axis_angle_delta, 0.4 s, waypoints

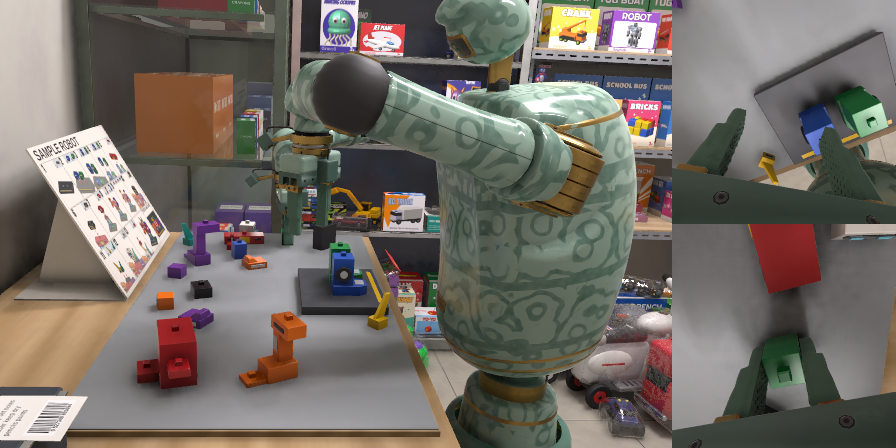R 445 -335 28, 0 0 -100, 12 -99 0, 28. L 406 35 159, 0 -1 -100, -62 -79 1, 66. Base. Camera 436 1020 416, -7 -97 -25, -100 6 5

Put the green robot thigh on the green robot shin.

right position: 0.0 0.0 0.0; rotation: -0.21 0.14 0.97 0.7; gripper: 1.6
left position: 5.1 7.0 -0.7; rotation: 0.01 0.01 1.00 40.8
base: 0.0 0.0 0.0
